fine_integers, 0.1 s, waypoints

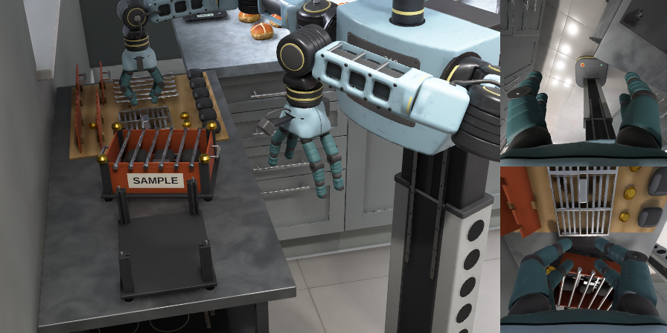R 335 -613 152, 0 0 -100, -91 41 0, 31, tips 19 -24 131, 19 24 131, -19 24 131, -19 -24 131. L 397 108 296, 0 0 -100, 0 -100 0, 112, tips 19 66 131, 19 -66 131, -19 -66 131, -19 66 131. Base. Camera 1084 951 960, -48 -71 -51, -81 58 -4
33510,-61316,15158,-17066,26354,41,3105,1858,-2370,13068,1857,2355,13101,-1857,2415,13120,-1857,-2418,13090,39689,10829,29609,-31412,-16,33,11170,1856,6611,13104,1857,-6607,13105,-1857,-6607,13105,-1857,6614,13101,0,0,0

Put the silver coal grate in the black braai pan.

30374,-67934,10614,-16897,26494,-45,3045,1858,-2451,13060,1857,2251,13099,-1857,2314,13120,-1857,-2294,13093,39694,10798,29610,-31416,-15,22,11170,1856,6611,13104,1857,-6607,13105,-1857,-6607,13105,-1857,6614,13101,-12,18,2
